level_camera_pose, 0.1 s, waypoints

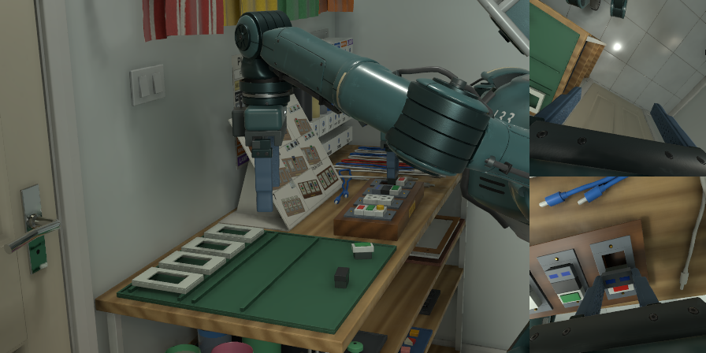R 330 498 1902, 1 100 -1, 35 0 94, 43. L -2 274 963, 0 100 0, -9 0 -100, 110. Base. Camera 1396, -1 26 97, 100 3 0
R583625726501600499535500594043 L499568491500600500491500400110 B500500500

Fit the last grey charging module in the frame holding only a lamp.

R583626725501600499534500594033 L499569491
